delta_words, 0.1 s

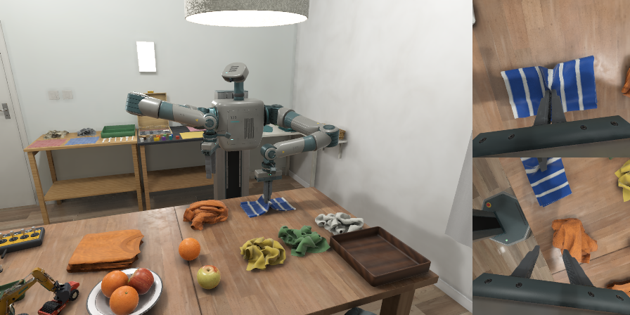R -122 523 1324, 0 100 0, -22 0 -98, 60. L 160 675 1334, 0 100 0, -96 0 -29, 4. Base. Camera 712, 0 32 95, 100 0 0

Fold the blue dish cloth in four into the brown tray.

R right 0 tipaway 0 L up 17 tipaway 0 open 2 B500500500
